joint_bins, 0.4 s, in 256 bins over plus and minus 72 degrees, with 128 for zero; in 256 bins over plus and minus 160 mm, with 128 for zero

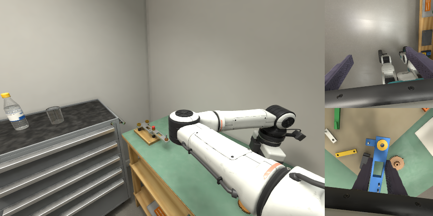R joints 84 10 92 116 96 92 18, 193 -570 100, 0 0 -100, -60 80 0, 30. L joints 125 39 -99 102 -61 98 -117, 409 163 319, 0 0 -100, 0 -100 0, 128. Torso joints 409. Base. Head -40 25. Camera 141 -59 561, 70 -58 -42, -64 -77 0

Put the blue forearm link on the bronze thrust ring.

129 112 122 120 127 132 100 1 128 128 128 128 128 128 128 255 128 128 128 128 128 128
